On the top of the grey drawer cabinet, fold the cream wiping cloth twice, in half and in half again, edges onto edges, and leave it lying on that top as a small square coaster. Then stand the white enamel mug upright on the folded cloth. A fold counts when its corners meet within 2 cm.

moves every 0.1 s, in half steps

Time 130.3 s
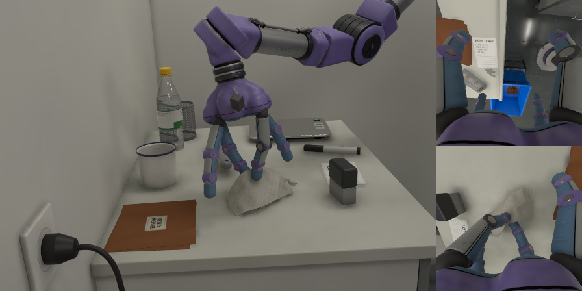C518 R512585468517597482430525567000t500492680i616500677m500510681r385500677 L637553352500600500423500564195t500610679i610500679m500390679r390500679

R491510507
R481518517502500501500
R476522526501500503500
R476520526502500505500
R479522524504500506500
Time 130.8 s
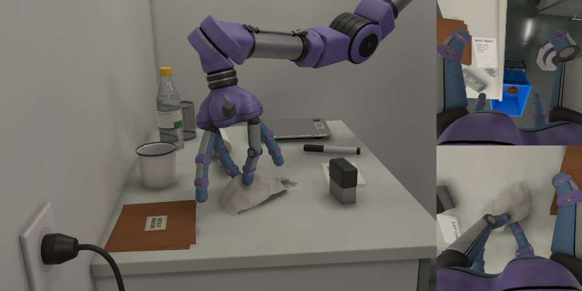C518 R507589473515597484429522567000t500492680i616500677m500510681r385500677 L637553352500600500423500564195t500610679i610500679m500390679r390500679

R481520519506500506500
R486518514506500506500
R490516511
hold
R497504503502500501500
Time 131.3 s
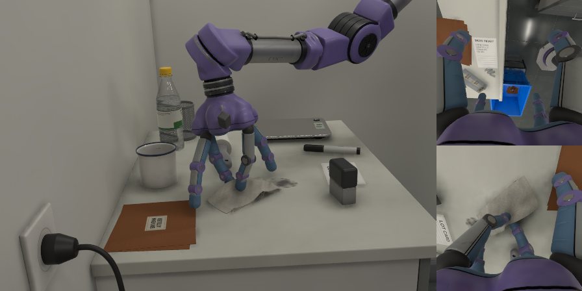C518 R504593476512598487429518568000t500492680i616500677m500510681r385500677 L637553352500600500423500564195t500610679i610500679m500390679r390500679

hold
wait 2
Rt500512493i503500499m500483490r497500499
R501498498t500501496i514500493m500495494r485500492
R501496498t500487500i517500491m500508497r478500487
R500492500t500485500i520500487m500513499r476500484
